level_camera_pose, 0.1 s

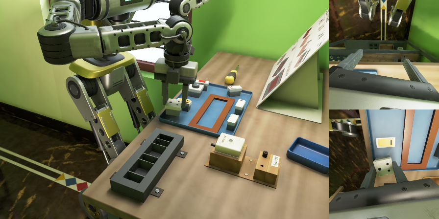R 38 410 734, 0 100 0, 97 0 -26, 44. L 57 413 1041, 0 100 0, 61 0 79, 110. Camera 470, 1 51 86, 100 -2 0
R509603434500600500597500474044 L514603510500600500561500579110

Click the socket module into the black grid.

R509598434500600500597500474034
